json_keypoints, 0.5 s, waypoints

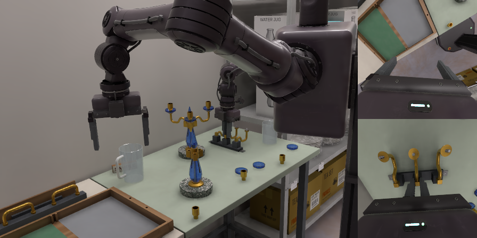R 452 -434 56, 2 5 -100, -94 35 0, 12. L 441 358 318, 0 0 -100, -84 -55 0, 110. Base. Camera -75 1038 638, 44 -85 -30, -89 -44 -6
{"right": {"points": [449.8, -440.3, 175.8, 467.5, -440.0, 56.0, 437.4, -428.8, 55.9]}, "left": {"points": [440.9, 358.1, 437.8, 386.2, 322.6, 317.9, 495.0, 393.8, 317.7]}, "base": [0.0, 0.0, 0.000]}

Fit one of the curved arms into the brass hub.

{"right": {"points": [441.7, -423.8, 284.8, 455.3, -420.4, 165.1, 433.0, -418.1, 164.8]}, "left": {"points": [440.8, 358.1, 437.9, 386.2, 322.5, 318.0, 494.9, 393.8, 317.8]}}
